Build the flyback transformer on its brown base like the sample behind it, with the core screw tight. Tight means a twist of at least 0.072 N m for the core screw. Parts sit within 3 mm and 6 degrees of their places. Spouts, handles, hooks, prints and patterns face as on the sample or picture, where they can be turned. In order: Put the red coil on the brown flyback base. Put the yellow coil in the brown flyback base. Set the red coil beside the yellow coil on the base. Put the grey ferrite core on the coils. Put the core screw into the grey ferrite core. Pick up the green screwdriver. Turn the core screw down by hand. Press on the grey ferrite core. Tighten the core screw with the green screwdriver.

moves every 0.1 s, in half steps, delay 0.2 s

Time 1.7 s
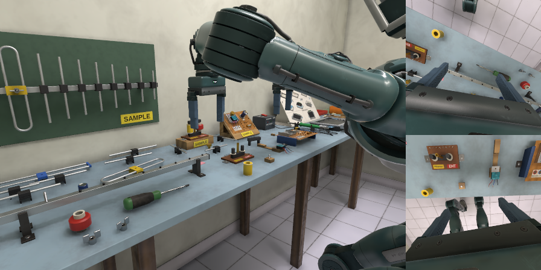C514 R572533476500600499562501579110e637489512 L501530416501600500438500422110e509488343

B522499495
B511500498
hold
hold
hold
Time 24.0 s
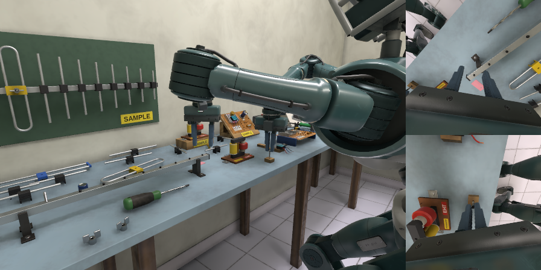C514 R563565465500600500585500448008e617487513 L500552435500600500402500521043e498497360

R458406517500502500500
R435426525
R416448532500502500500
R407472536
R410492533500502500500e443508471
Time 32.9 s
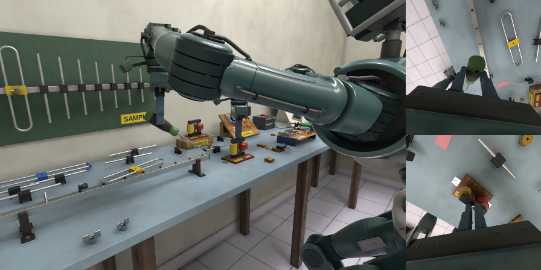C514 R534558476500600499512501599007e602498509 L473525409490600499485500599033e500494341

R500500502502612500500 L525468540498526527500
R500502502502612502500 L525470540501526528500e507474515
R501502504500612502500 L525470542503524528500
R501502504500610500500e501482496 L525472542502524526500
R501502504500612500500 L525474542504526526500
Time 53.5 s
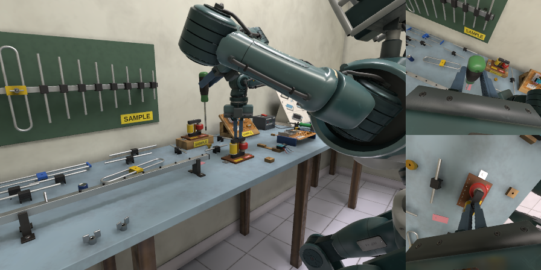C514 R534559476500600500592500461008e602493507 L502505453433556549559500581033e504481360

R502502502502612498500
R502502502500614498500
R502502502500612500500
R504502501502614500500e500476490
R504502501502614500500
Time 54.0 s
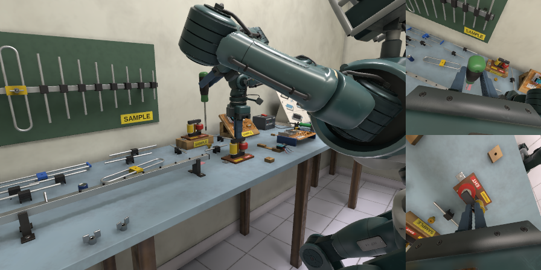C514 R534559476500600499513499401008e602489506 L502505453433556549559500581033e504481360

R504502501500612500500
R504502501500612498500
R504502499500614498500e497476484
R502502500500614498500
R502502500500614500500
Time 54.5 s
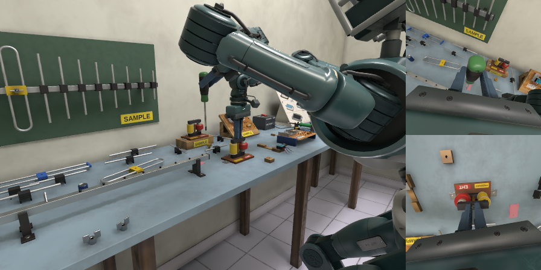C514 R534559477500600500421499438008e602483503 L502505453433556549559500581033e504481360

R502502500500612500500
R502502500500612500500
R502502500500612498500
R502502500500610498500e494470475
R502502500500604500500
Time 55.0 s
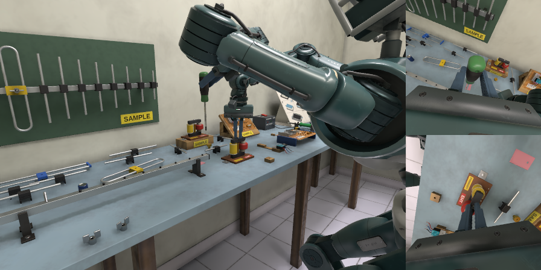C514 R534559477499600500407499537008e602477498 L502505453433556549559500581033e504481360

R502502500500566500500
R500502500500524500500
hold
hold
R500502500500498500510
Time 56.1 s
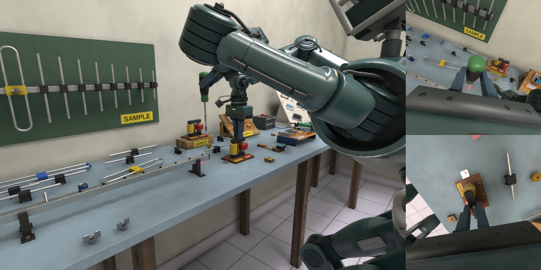C514 R534559477500600500445500583014e601473495 L502505453433556549559500581033e504481360

R487468533 L557496537500500502500
R477472558 L573496551
R470484578 L583496559500500502500
R469494582 L587498559e549472587
R469500580 L587504559500500502500e555476586
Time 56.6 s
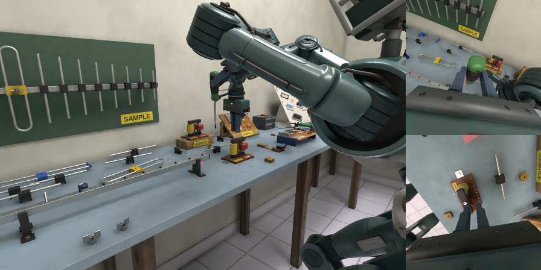C514 R531552486500600500445500583014e601475497 L515504463433555549559500581033e509475377

R473500571500500500500 L578512552e550488579
R479500556 L555526538e534500557
R486502537 L530534519
R490500516 L511526506
R497500505 L502514502
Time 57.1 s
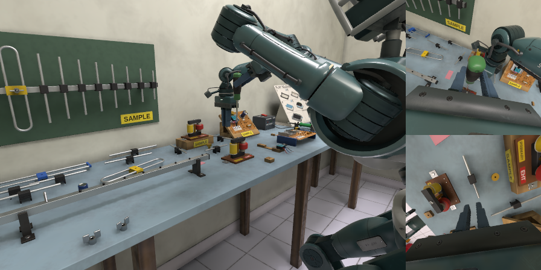C514 R524552505500600499445501583014e597483498 L534508476432554549559501581033e520473395

hold
hold
hold
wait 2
L500514498
L498530498
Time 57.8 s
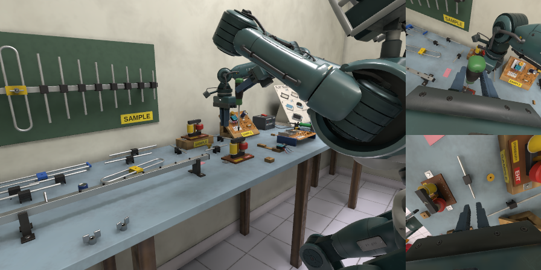C514 R523552506500600500445500583014e597483498 L535511476432555549559501581033e520474396

L498530500
L500522500
L502512498
L500508498
L499504496
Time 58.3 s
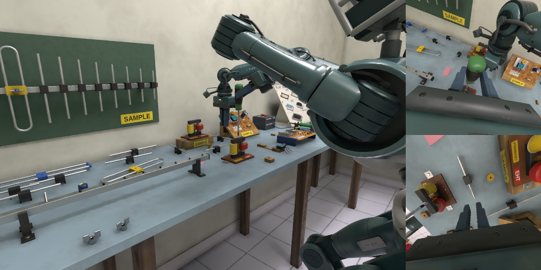C514 R523552506500600500445500583014e597483498 L535517476432554549559501581033e519476397

L499504496
L502508498
L502510498
L502510498
hold
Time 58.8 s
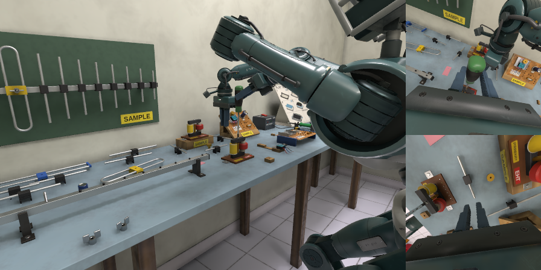C514 R523552506500600500445500583014e597483498 L535518475431553549559501581033e519477397

hold
L500510500496514499500
L500510500496528499500
L500510500498536498500
L500510500496536499500
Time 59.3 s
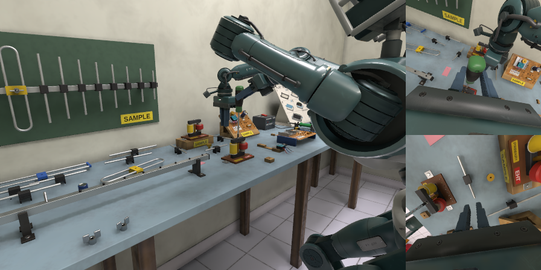C514 R523552506500600500445500583014e597483498 L535518475435553554564501577033e516477393

L500510500496534499500
L500510500496534499500
L500510500496534499500
L500510498496534499500
L500510498496536499500
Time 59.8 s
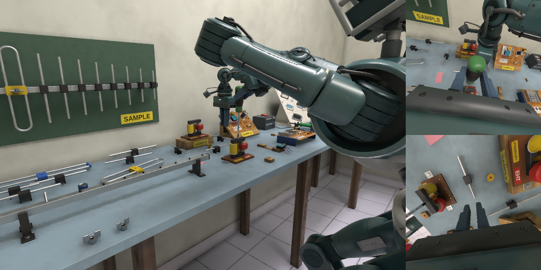C514 R523552506500600500445500583014e597483498 L535518475455553572585501552033e507482381

L500510500496536499500
L500512500496534499500
L502512500496532499500
L500512498496528499500
L500510500496520499500
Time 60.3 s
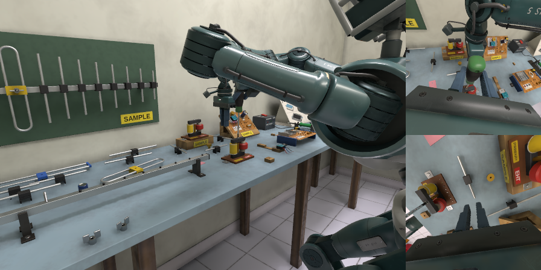C514 R523552506500600500445500583014e597483498 L535518475480553582597501523033e501488368

L500508500496510499500
L500508500498504500500
hold
hold
L500510500496516499500
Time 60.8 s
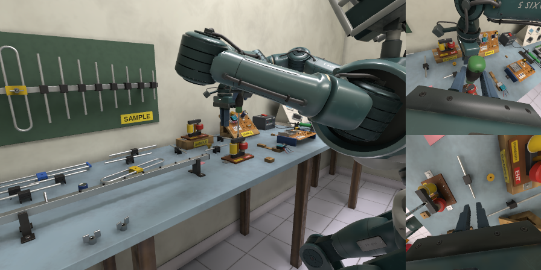C514 R523552506500600500445500583014e597483498 L535518475491553584599501510033e500490365

L500510500496530499500
L498510498496536499500
L500510500496536501500
L500510500496530501500
L500510500498522500500e497510496
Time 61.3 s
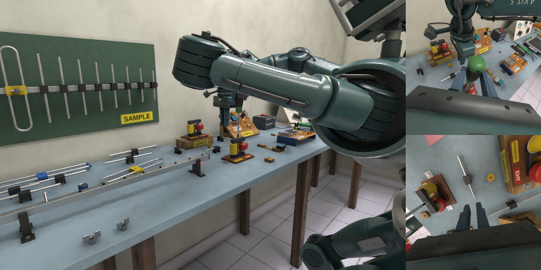C514 R523552506500600500445500583014e597483498 L535518475509553584599501489033e499493360

hold
hold
hold
R498500500500500500540 L500508502498492500500
R498500500500500500540 L500502502498484500500
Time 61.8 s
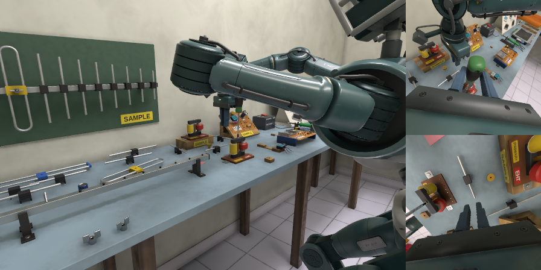C514 R523552506500600500445500583014e597483498 L535518475519553582597501477033e499494359

R500500500500500500540 L498486498
R500500500500500500540 L489470492496494501500
R500500500500500500536 L464464467494490501500
L444472444490482500500
L440486441486474500500e510480448
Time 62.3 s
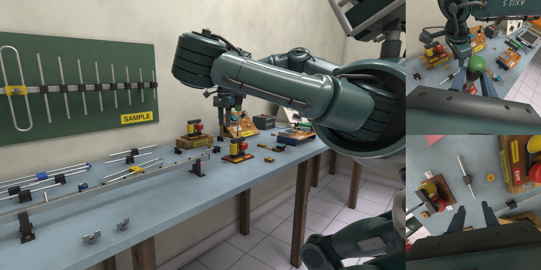C514 R523552506500600500445500583047e597483498 L533514473512555582599501485033e500490357

L447496448482470501500
L454502455480468499500
L457506459479466497500
L457506459479466497500
L459508458479468497500
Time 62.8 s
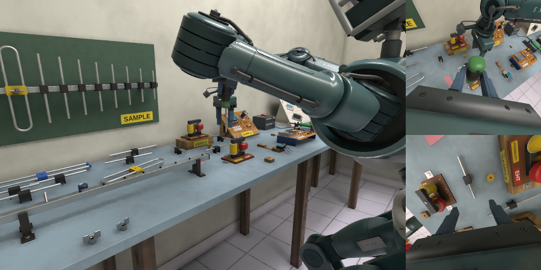C514 R523552506500600500445500583070e597483498 L519512459492568573599501511033e502485347

L461510460481468495500e509480494
L463510460481468493500e509480494
L463510458480468491500e508486497
L463510460482468491500e506490497
L463512458482468491500
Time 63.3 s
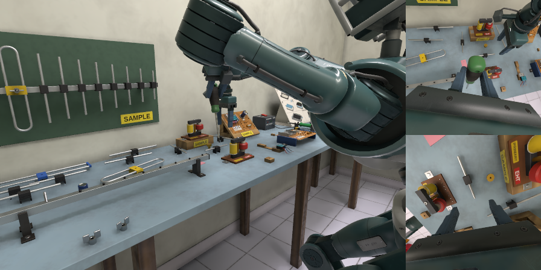C514 R523552506500600500445500583070e597483498 L508514448476581554592501540033e505481345

L465512459484468490500
L465516457484468488500
L465516457484468486500
L467516457486466486500
L467518459486466486500e502498498
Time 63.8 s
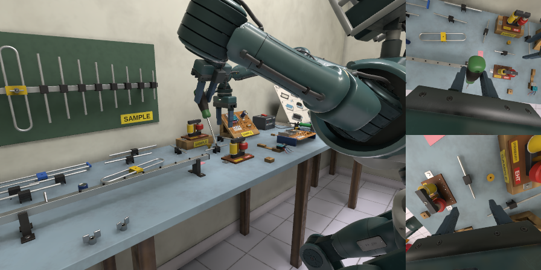C514 R523552506500600500445500583070e597483498 L498517436471590532575501566033e505480345

L467518459487468484500e501500496
L469518459487468484500e499504496
L469518459489468484500e497508494
L469518460491468483500e495510497
L469520460491468481500e495512493
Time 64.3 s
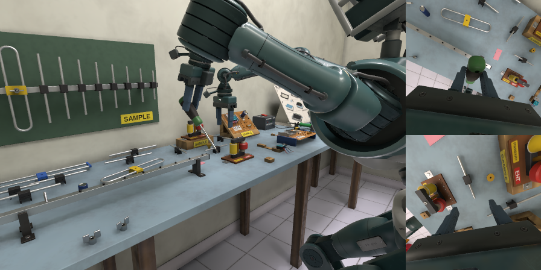C514 R523552506500600500445500583070e597483498 L490522425478597512551501586033e505481343

L469522460491468481500e497512492
L469522460493468481500e496514490
L469522460495468483500e496516488
L471522462497468482500e496514488
L471524462497468480500
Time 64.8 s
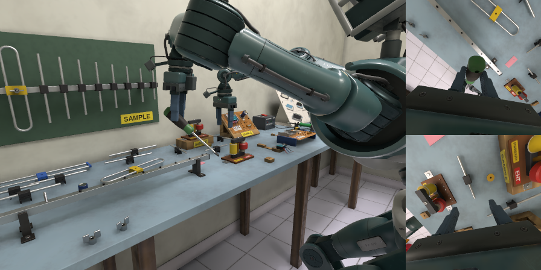C514 R523552506500600500445500583070e597483498 L481528414494600501523500597033e504485341

L471524462499468480500
L470524464501468480500
L470524464501468482500
L472528464501468482500
L472532466503468481500
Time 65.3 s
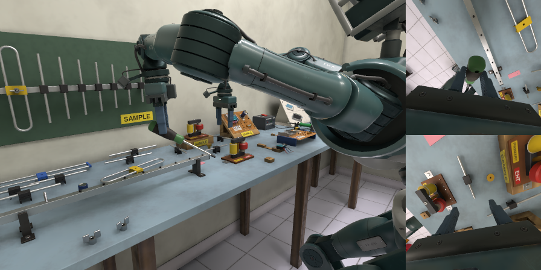C514 R523552506500600500445500583070e597483498 L473534404513599501493500600033e502490338

L472536468505468481500
L470540468505468481500
L473546470507468481500e498522488
L475554474509468482500
L478560479510468484500
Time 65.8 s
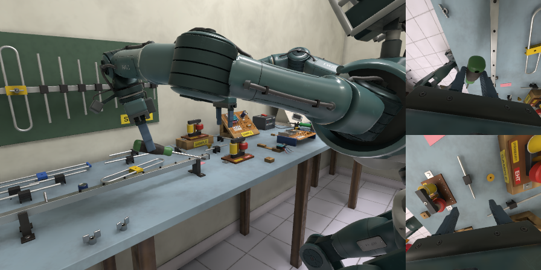C514 R523552506500600500445500583070e597483498 L465544395529595511463500593033e501497335

L481574481510470484500
L483584483510472484500
L488586488508478489500
L493574493505486495500e496524501
L498554498
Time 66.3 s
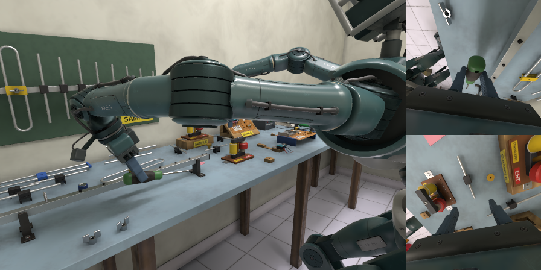C514 R523552506500600500445500583070e597483498 L460564390538588529438501579033e500508332

L500536500
L500518500
hold
hold
L500502500500500500510
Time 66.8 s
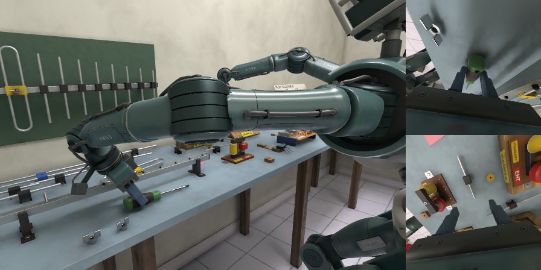C514 R523552506500600500445500583070e597483498 L459574389538586533435500576033e500510332

hold
hold
hold
L500488500
L500468500
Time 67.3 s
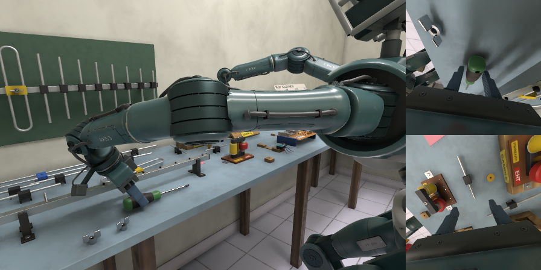C514 R523552506500600500445500583070e597483498 L459575389538586533435500576043e500510332

L502444500
L507422495
L516430487500500500519
L525460480
L523488482e515492469
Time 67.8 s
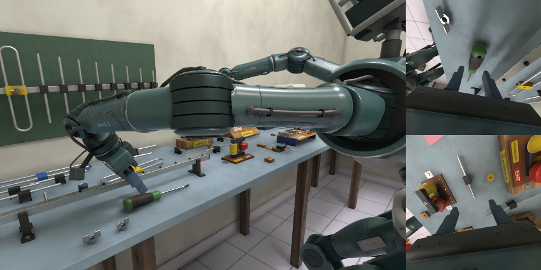C514 R523552506500600500445500583070e596483498 L460561389538587533435500576043e502506328

L513498490
hold
hold
hold
hold
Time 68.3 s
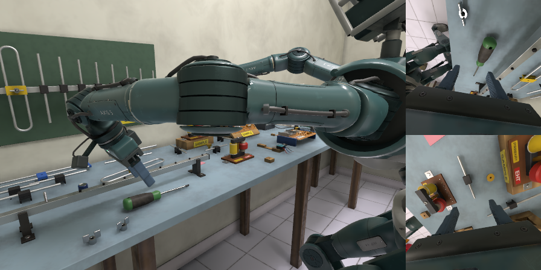C514 R523552506500600500445500583070e597483498 L464558385538587533435500576062e504505324

hold
hold
hold
hold
hold
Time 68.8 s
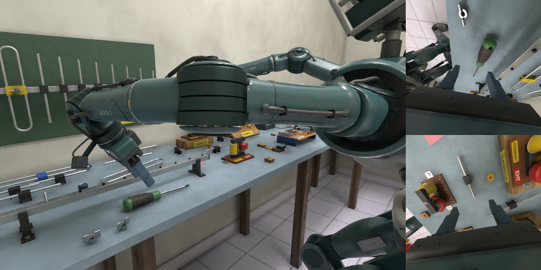C514 R523552506500600500445500583070e597483498 L464558385538587533435500576062e504505324

hold
hold
hold
hold
hold
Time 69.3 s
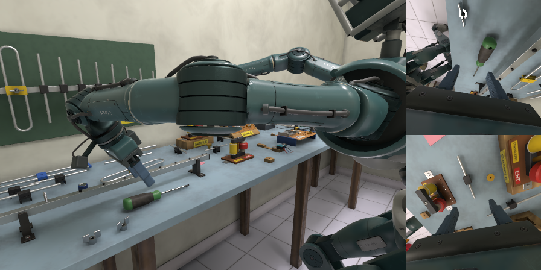C514 R523552506500600500445500583070e597483498 L464558385538587533435500576062e504505324

done
